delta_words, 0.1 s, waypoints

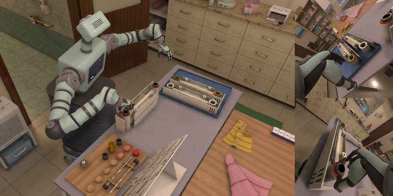R -81 989 914, 0 100 0, 87 0 49, 31, tips 12 10 91, 13 69 91, 5 37 62. L 152 954 1397, 0 100 0, -85 0 52, 66, tips 13 0 104, 18 -79 105, 3 -78 106. Base. Camera 1968, 3 69 72, 100 -4 0

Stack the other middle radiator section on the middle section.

R up 10 cw 1 close 1t500500500i500500500m500500500 L near 1 tipaway 0 open 1t500500500i500499500m500499500 B500500500
